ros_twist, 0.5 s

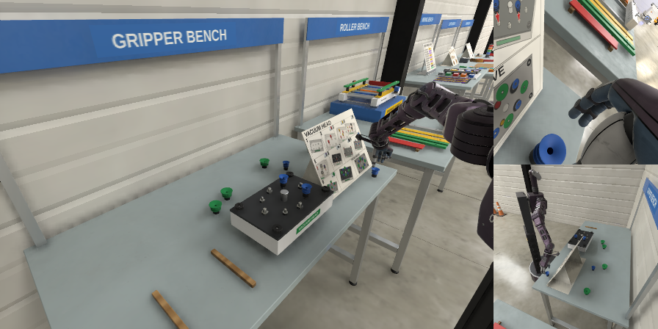R -85 -722 73, 0 0 -100, -79 -61 0, 53, tips 13 7 104, 20 72 106, 5 72 105, -9 34 55, -18 33 50. Base. Camera 556 276 635, -5 -88 -47, -100 7 -3

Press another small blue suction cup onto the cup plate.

twist: {linear: {x: -0.001, y: 0.000, z: -0.061}, angular: {x: 0.00, y: 0.00, z: 0.00}}
gripper: {position: 0.043}
thumb: {thumb_x: 0.000, thumb_y: 0.010, thumb_z: 0.000}
index: {index_x: 0.000, index_y: -0.008, index_z: 0.000}
middle: {middle_x: 0.000, middle_y: -0.010, middle_z: 0.000}
ring: {ring_x: 0.000, ring_y: 0.000, ring_z: 0.000}
little: {little_x: 0.000, little_y: 0.000, little_z: 0.000}
cmd_vel: {linear: {x: 0.000, y: 0.000}, angular: {z: 0.000}}
